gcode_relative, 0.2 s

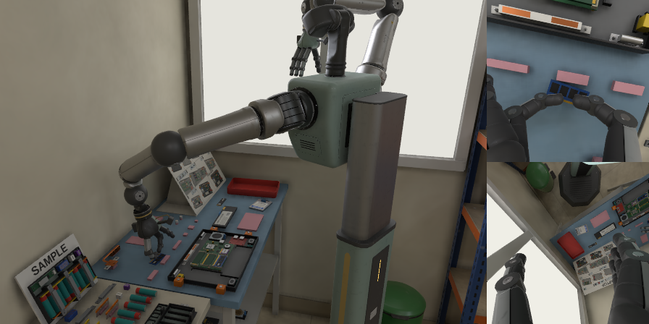R 292 -179 604, 0 0 -100, 0 100 0, 126, tips 0 -75 145, 23 74 147, 0 74 147, -23 74 147. L 396 497 21, -21 -16 -97, -59 81 0, 12, tips 0 16 129, 23 -102 129, 0 -14 131, -23 -103 129. Base. Camera -660 1139 790, 66 -67 -34, -71 -71 0

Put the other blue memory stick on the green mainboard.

T2 G91 G1 X0.1 Y0.1 Z-3.5 A0.0 B0.0 C0.0 S11.8
